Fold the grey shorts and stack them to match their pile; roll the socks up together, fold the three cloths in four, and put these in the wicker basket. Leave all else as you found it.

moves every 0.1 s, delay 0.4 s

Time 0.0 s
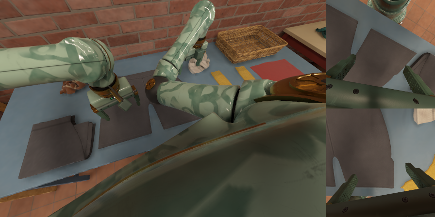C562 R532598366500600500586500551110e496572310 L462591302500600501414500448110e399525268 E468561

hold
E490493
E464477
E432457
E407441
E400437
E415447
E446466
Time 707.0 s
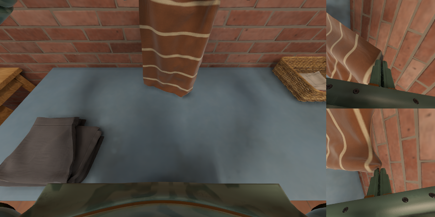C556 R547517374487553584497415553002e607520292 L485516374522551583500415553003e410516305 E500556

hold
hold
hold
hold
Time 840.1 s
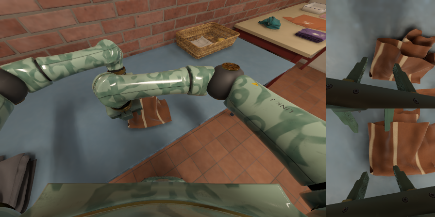C556 R463603316497597523595495531057e537549307 L456607339509597477598495517059e399546302 E500556

R500515504 L501512498
R500516501 L500514498
R500516500 L500514499
R500516499 L500515499
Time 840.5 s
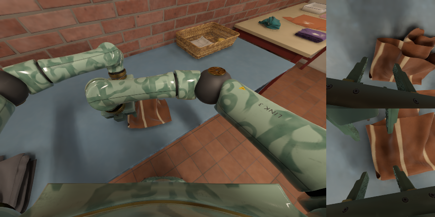C556 R459608318502597524598494517057e531550304 L456609338509597477598495517059e399548301 E500556

R500515499 L500515500
R500510499 L500509500
L500503499
hold
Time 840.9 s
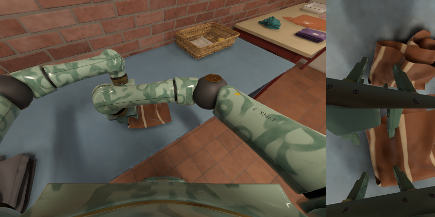C556 R459615319501597524598494517057e531555303 L457615338509597477598495517059e400551301 E500556

hold
R500500500 L500501500
R500501500 L500502500
hold
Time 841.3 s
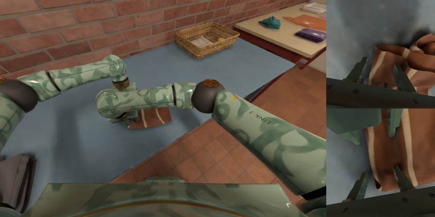C556 R459620319501597524598494517057e530558302 L457619338509597477598495517059e400554301 E500556

hold
R501500499
hold
R500500500
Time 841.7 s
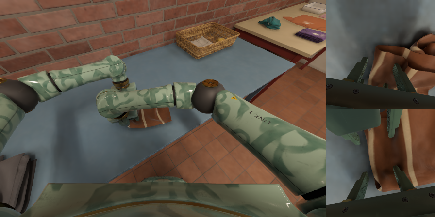C556 R459620319501597524598494517057e530558302 L456620338509597477598495517059e400554300 E500556

R500501500 L500501499
L500502499
R500501500
hold
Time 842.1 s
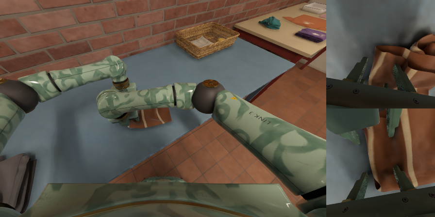C556 R459620319501597524598494517057e530558302 L456620338509597477598495517059e400554300 E500556

R500500499
hold
hold
R500500500 L500501500
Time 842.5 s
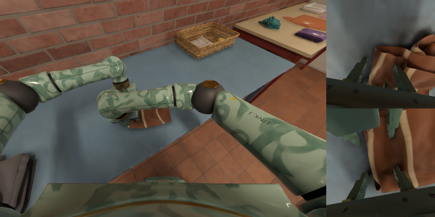C556 R459621319501597524598494517057e530558302 L456621338509597477598495517059e400555300 E500556

R500501500 L500502500
R500501499
hold
hold
R500500500
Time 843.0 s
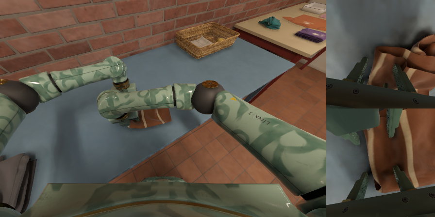C556 R459621319501597524598494517057e530558302 L456621338509597477598495517059e400555300 E500556

hold
R500501500 L500501499
R500502499 L500502499
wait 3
L500500500
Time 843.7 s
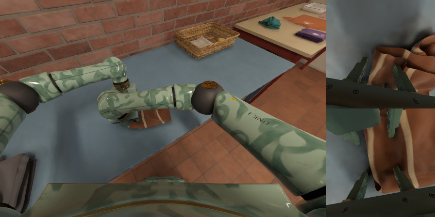C556 R459622319501597525598494517057e530559302 L456621338509597477598495517059e400555300 E500556

L500501500
L500502500
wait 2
R502501499500500500492 L502502500500500500493
R503501500500500500484 L503502500500500500484
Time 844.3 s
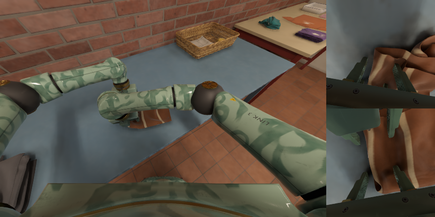C556 R459622319501597525598494517057e530559302 L457622338509597477598495517059e400555300 E500556

R504501500 L504501500
R504501500500500501490 L503502500500500501490
R504501501500500500490 L504502500
R504501501499500500490 L503502500500500501490
R504502501499500500490 L504502501500500501490
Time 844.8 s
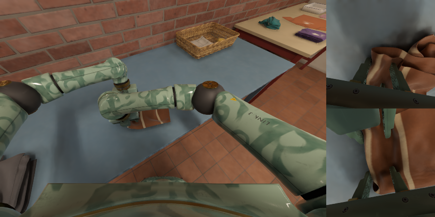C556 R460622319501597525598494517041e531559302 L457622338510597477598494517043e401556301 E500556

R504502501500500500492 L503502501500500501490
R504502501 L504502500500500500490
R504502500500501500493 L504503500500500500493
R505502500499501500493 L504503501
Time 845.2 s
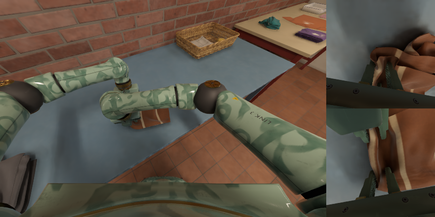C556 R461622319501597525598495517022e532559303 L459622338509597477598494517024e402556301 E500556

R505502501 L504503500499500500495
R505502501 L505503500499500500495
R504502500500500500500 L504503501
hold
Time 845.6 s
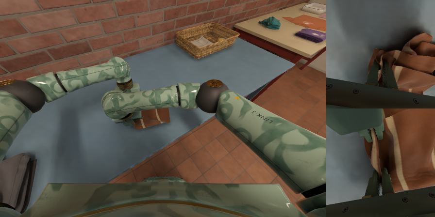C556 R463622319501597525598495517007e534559303 L460622339509597477598495517010e403556302 E500556

R502502499
L501503500501500500490
hold
hold
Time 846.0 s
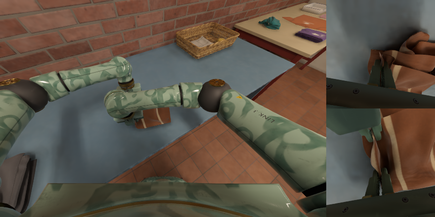C556 R464622320501597525598495517007e536559304 L462622339509597476598495517005e405556303 E500556

R502493500500500497500 L501493500500500497500e496494499
R503483500501500494500 L503484500501500495500
R503478500501500494500 L503478500502499495500
R503479500501500495495 L503477499501500495500
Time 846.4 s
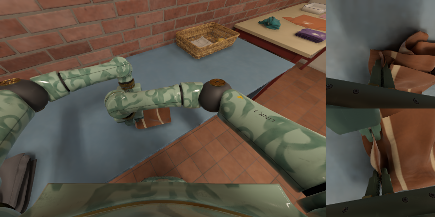C556 R465622320501597525598495517007e536559304 L462622339509597477598495516003e405556303 E500556

R504479501500500496500 L504478501500500496500
R505480501500500496500 L505480502500500496500
R507481501501500496500 L507481501501500496500
R507483500501500496500 L507483500501500497500
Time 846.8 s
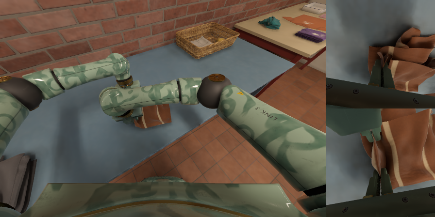C556 R466616320507596526598489517005e534554304 L463617339514597478598489517003e402553302 E500556

R505490500 L504489500500500498500
R501497500
hold
L500500500
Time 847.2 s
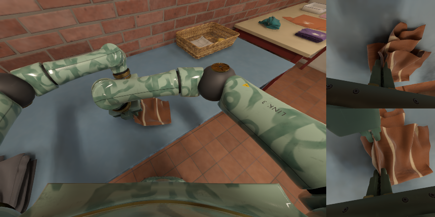C556 R468607320513595527597482516004e533545306 L466607339521596479597482517003e400549302 E500556

hold
hold
R501500499500500500516
hold
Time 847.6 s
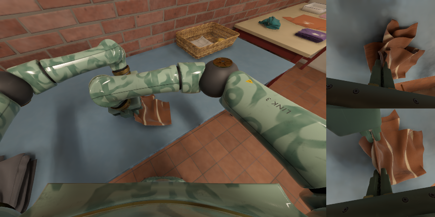C556 R469605320514595527597481516004e533545306 L466605339522595479597481517003e400549302 E500556

hold
hold
R500499500500500500520
hold
hold
